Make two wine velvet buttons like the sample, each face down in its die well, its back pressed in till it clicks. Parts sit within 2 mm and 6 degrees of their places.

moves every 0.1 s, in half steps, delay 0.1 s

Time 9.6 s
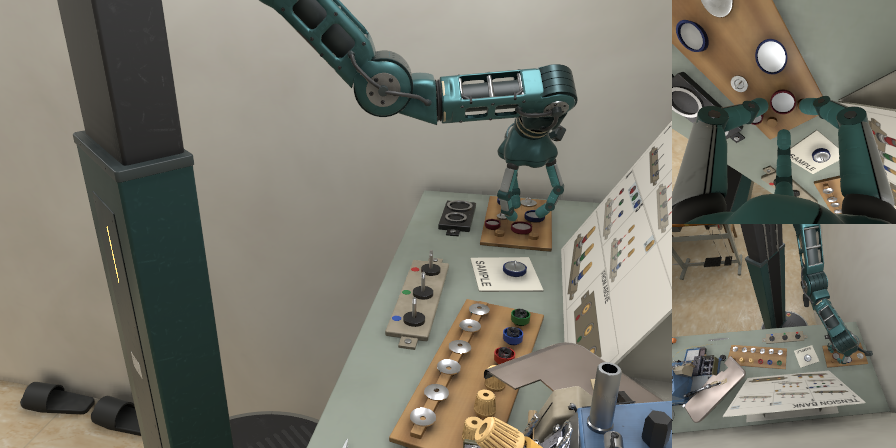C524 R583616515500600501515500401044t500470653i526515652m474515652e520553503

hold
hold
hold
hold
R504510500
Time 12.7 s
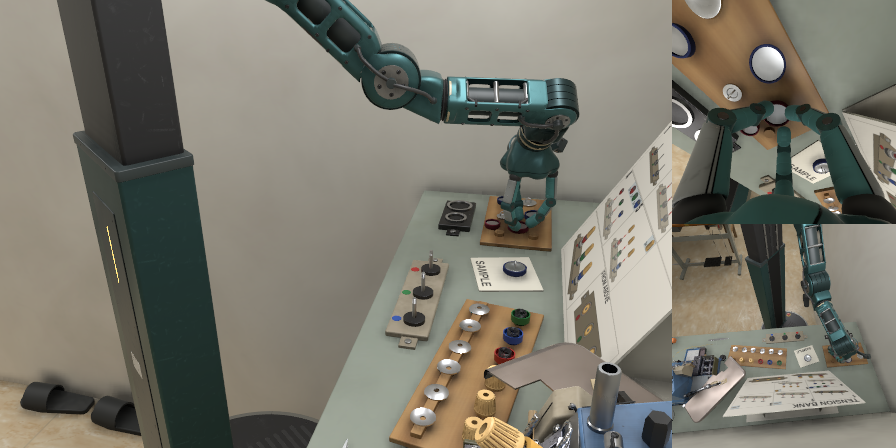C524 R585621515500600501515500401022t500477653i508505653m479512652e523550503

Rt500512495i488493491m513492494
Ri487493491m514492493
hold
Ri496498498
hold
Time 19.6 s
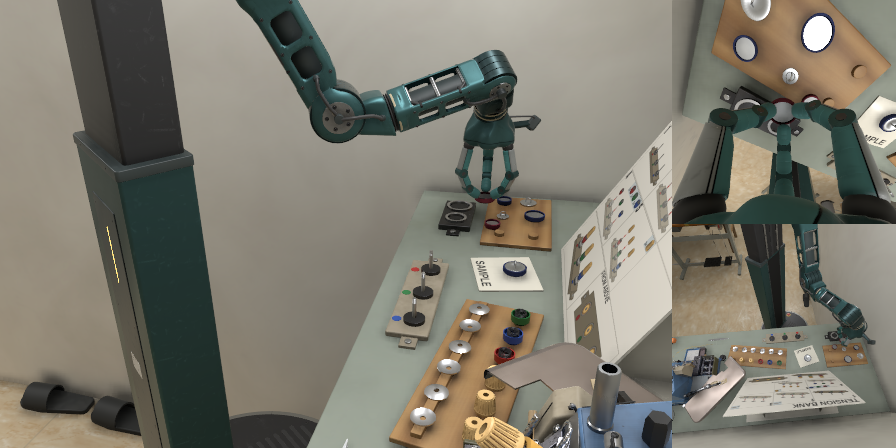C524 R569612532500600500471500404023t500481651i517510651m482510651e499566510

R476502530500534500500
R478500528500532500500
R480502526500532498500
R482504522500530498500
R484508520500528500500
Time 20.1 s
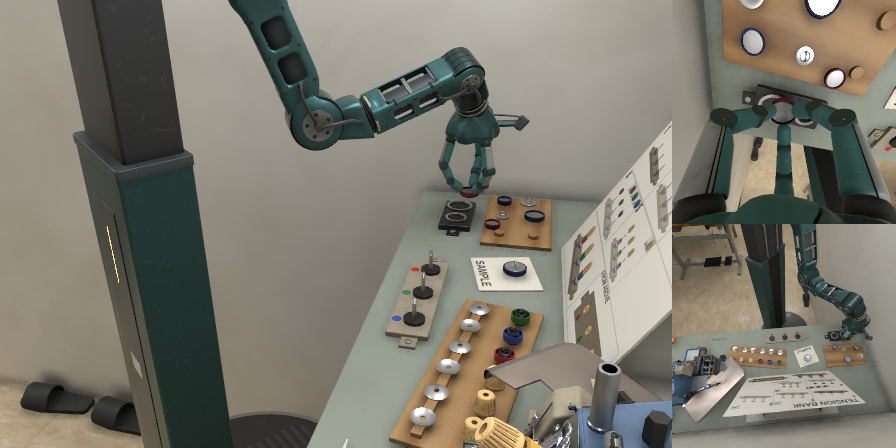C524 R564613540500600500443500418023t500481651i517510651m482510651e490569513

R488510516500526500500
R490512510500524500500
R494512506500520500500
R498512502500516500500
R500510500500510500500
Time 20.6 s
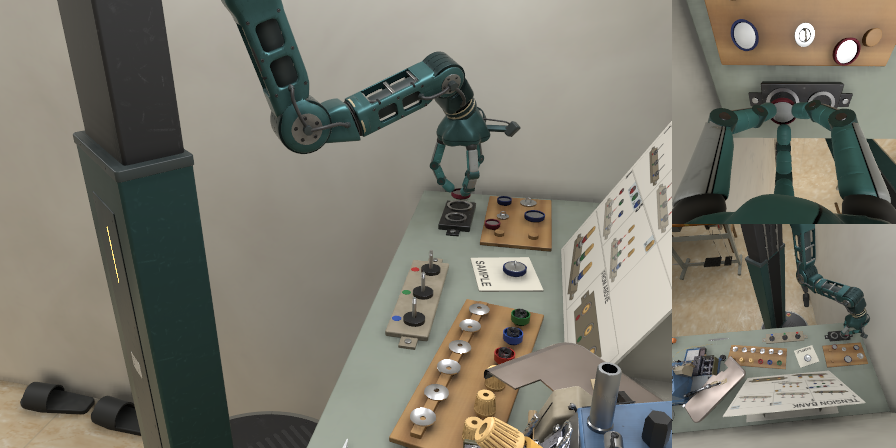C524 R561615544501600500426500433023t500481651i517510651m482510651e485571514

R500508500
hold
R500500500
hold
hold
R500510500
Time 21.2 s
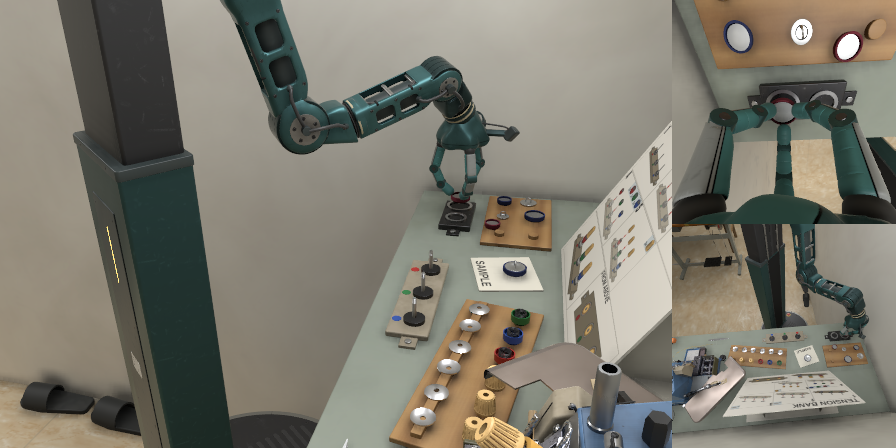C524 R560617544500600500423500436023t500481651i517510651m482510651e484571514

R500518500
R498520500
R500516500
hold
hold
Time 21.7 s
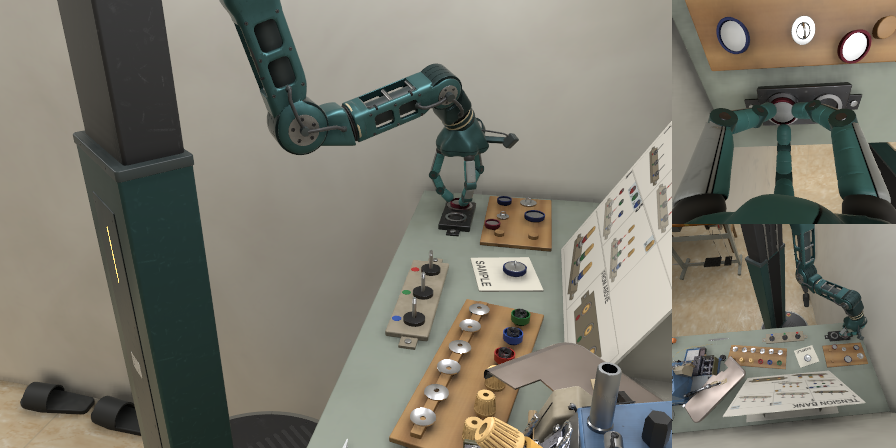C524 R560620544501600500423500436023t500481651i517510651m482510651e484571514

hold
Rt500504498i494497497m506496497
Rt500497500i501501500m499500500
Rt500492501i507504501m494503501
Rt500491502i508504502m493504502
Rt500491502m492504502
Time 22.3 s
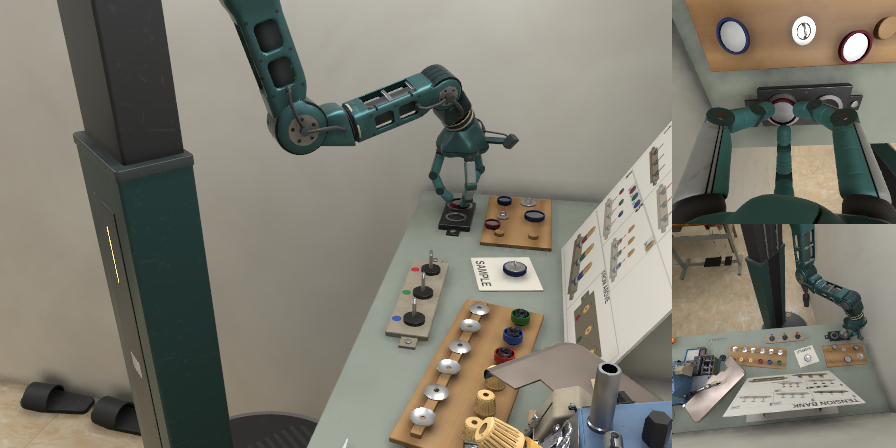C524 R560621544501600500423500436030t500476651i520512651m480512652e484571514

R500498500t500496501m497502501
R500484500t500499500
R504468500500502500500t500501500
R524460502500506500500
R550462503500508500500t500501500
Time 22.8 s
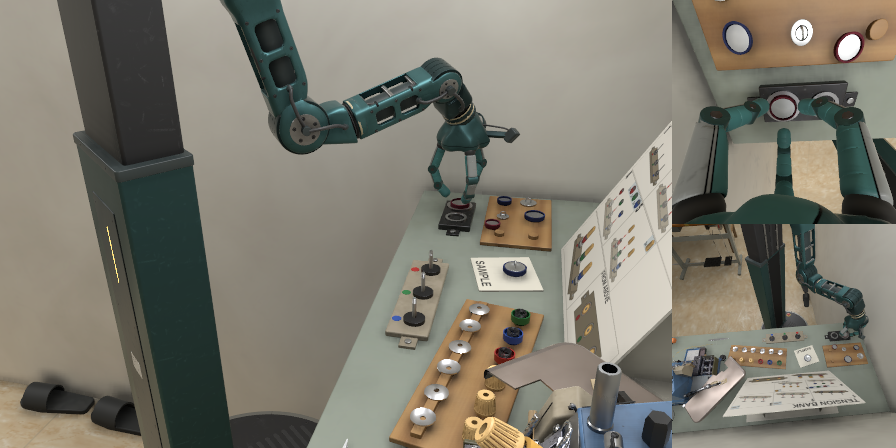C524 R561616544501600500422500437040t500471653i524514653m475514653e484571514

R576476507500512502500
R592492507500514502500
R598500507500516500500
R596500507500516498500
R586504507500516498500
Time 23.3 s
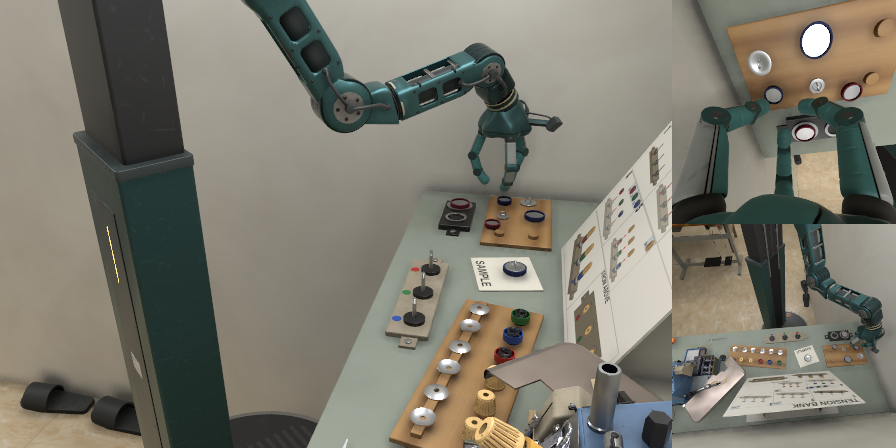C524 R583613545499600500415499447040t500472653i524514653m475514653e503564518

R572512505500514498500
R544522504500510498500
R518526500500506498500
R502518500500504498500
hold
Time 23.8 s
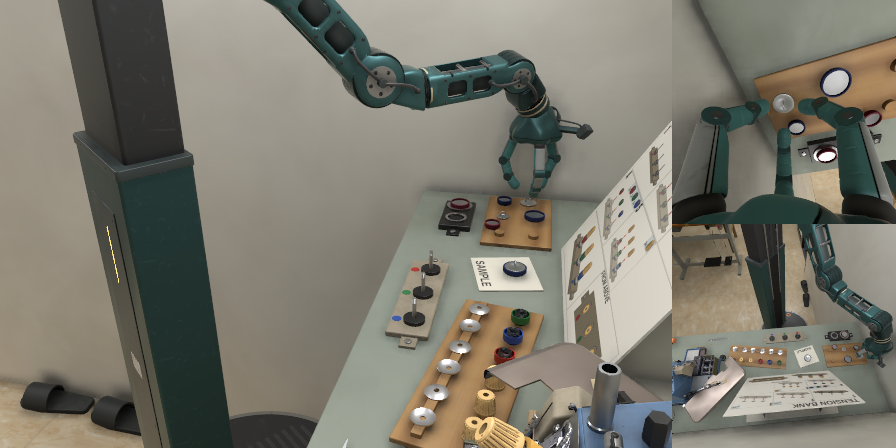C524 R596617546500600500410500456040t500472653i524514653m475514653e516555522

hold
hold
R500498500t500503500i498499500m503498500
R500496500t500504499i495497498m505497498
R500492500500496500500t500502500i498499500m502499500
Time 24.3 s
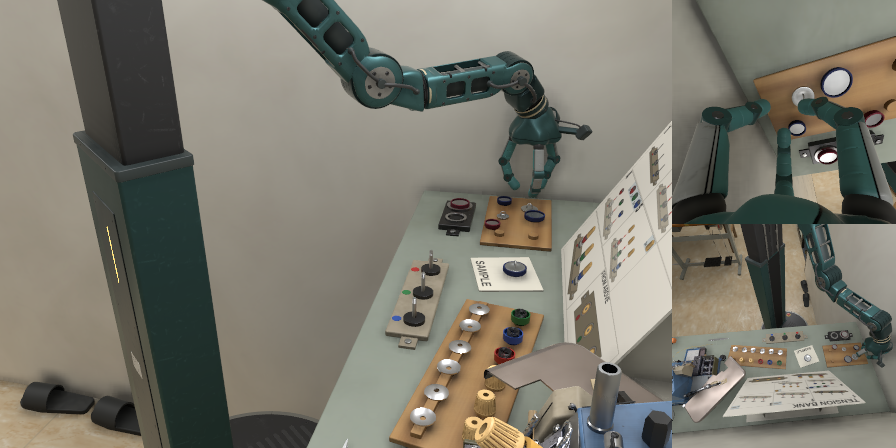C524 R596617546500600500410500456037t500473653i524514653m477513653e516555522

R500490500500492500500
R500486498500486500500
R500486496500478500500
R498486492500472500500
R498488488500470500500
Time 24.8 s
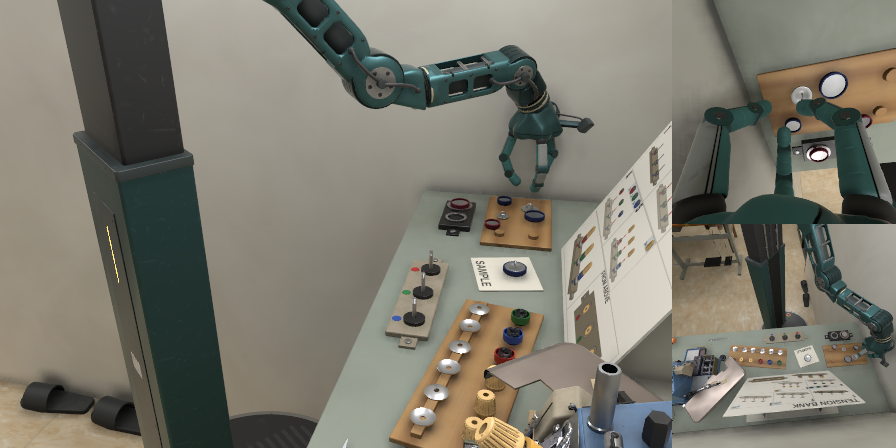C524 R596614546501600500417500445035t500474653i522513653m478513653e516555521

R496492484500468500500
R496496482500466502500
R496500478500464502500
R496504480500462500500
R496510484502462500500
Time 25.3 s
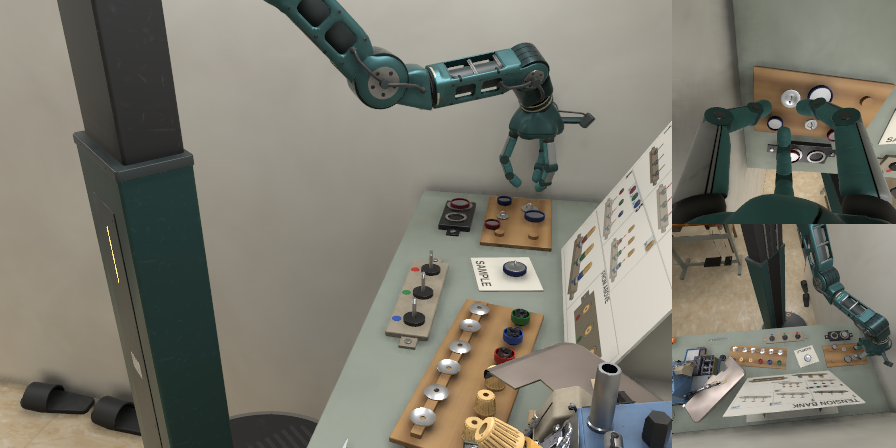C524 R595613541500600500438500422035t500474653i522513653m478513653e518554517

R498512490502464500500
R498512494500466500500
R500512498498468500500
R500512500500472500500
R500510500500476500500
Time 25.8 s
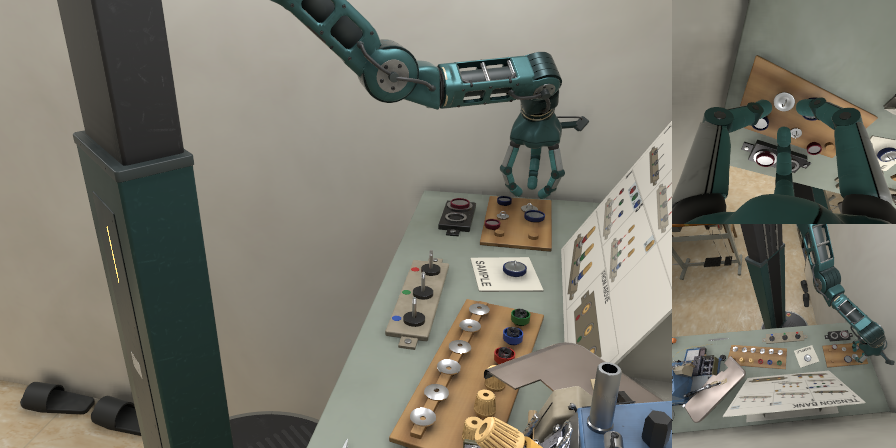C524 R594616539501600500466500406035t500474653i522513653m478513653e522551515

R500508498500484500500
R500504500500490502500
R500502500
R500500500500498500500
hold
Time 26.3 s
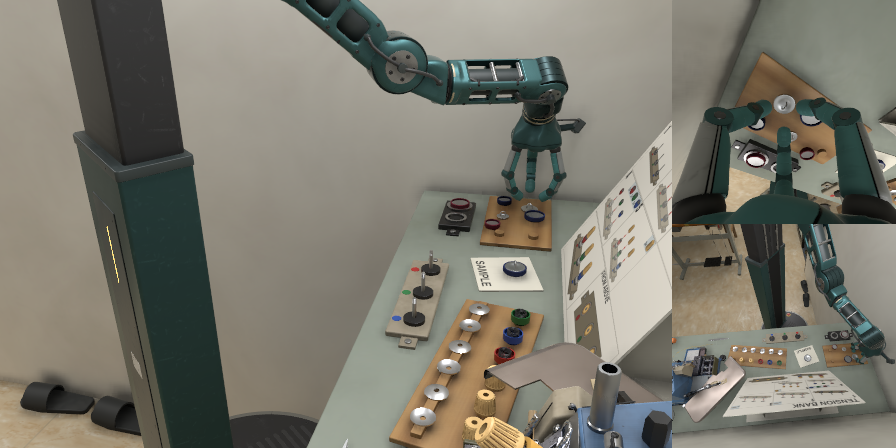C524 R594617539500600500476500403035t500474653i522513653m478513653e526547515

hold
R498516498
R500532498
R502534500
R502526502
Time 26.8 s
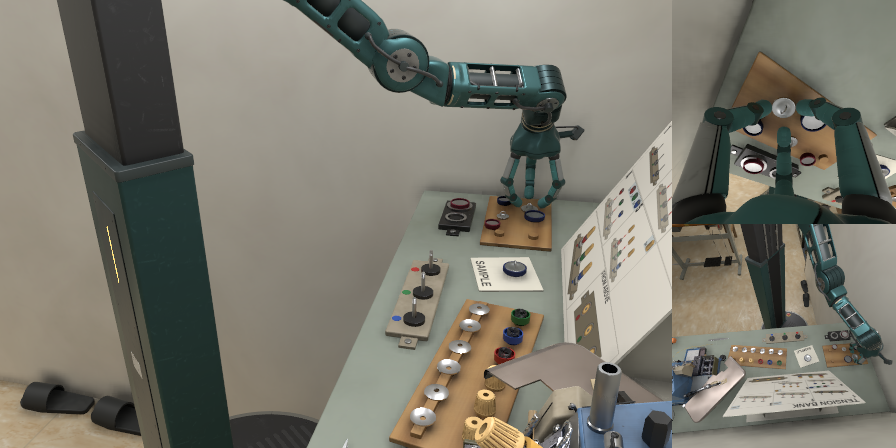C524 R594621539500600500477500403035t500474653i522513653m478513653e526547515

hold
R500504500
hold
hold
Rt500503500i497498500m503498500
Rt500506500i495497500m505497500
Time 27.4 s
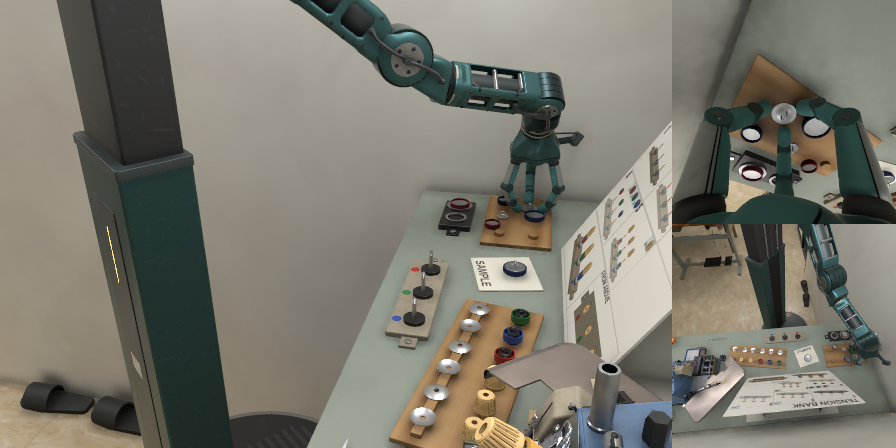C524 R594624539500600500477500403035t500474653i522513653m478513653e528545515

hold
Rt500506500i495497500m506497500
Rt500506500i495497500m506496499
Rt500501500i499499500m507496499
Ri500500499m507496499
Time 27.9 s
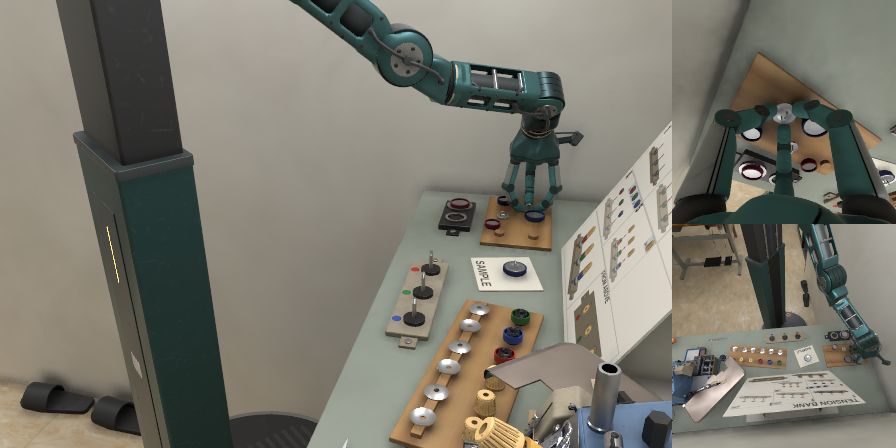C524 R594624539500600500477500403022t500482653i517510653m482510653e528545515

R500504500t500504498i495497498m505497498
Rt500508497i490494496m508495496
Rm508495495
hold
Rt500506498i492495496m508495496
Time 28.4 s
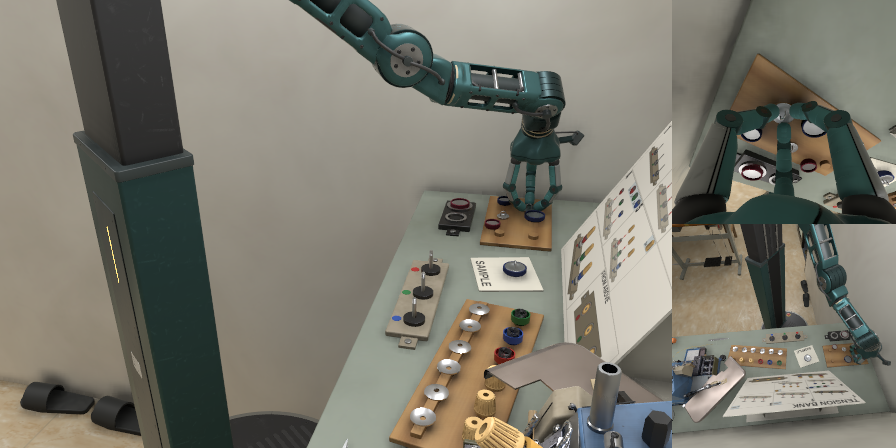C524 R594623539500600500477500403017t500484652i514508652m484509652e528545515

Rt500507497i491495495m509495495
Rt500508496i490494494m511494494
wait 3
R498500500
R498492500
R498482500
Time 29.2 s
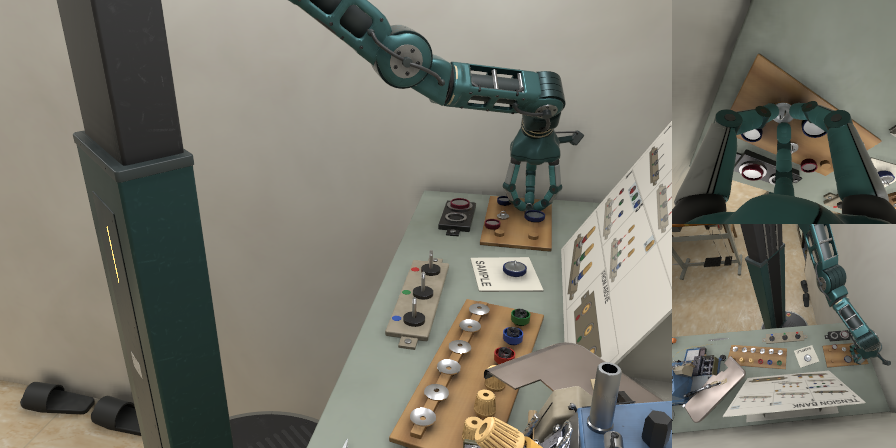C524 R594623539500600500477500403017t500484652i514508652m485509652e528545515

R500474500
R498482500
R500492500
hold
hold
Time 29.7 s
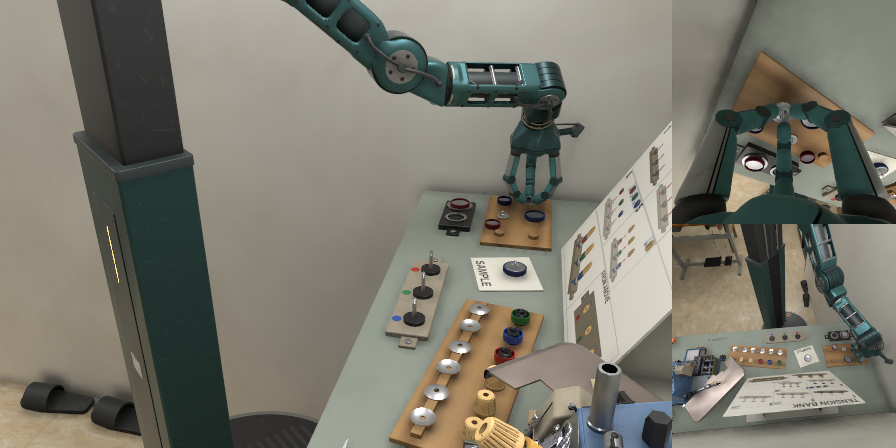C524 R594619539500600500477500403017t500484652i514508652m485509652e526547515

R496484500
R486468502
R456474506500498500500
R424486511
R404496513500496500500
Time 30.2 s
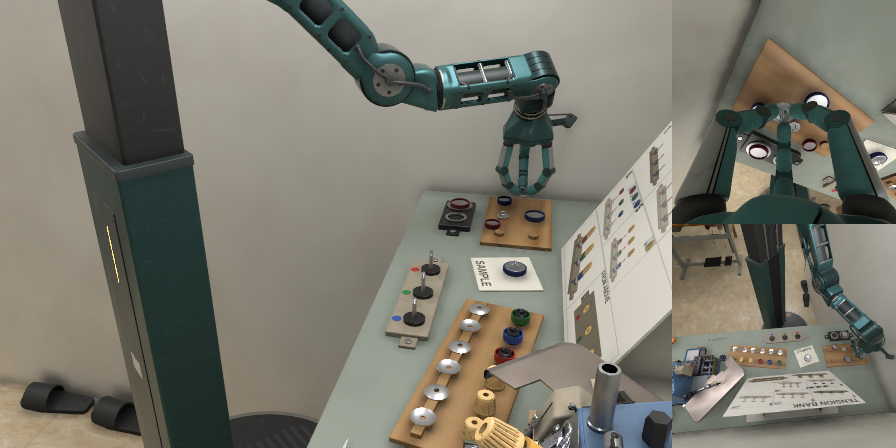C524 R588615540500600500477500403017t500484652i514508652m485509652e520552514

R398498515500496500500
R402502513500496502500
R414504511500496502500
R440508509
R464514504500498502500
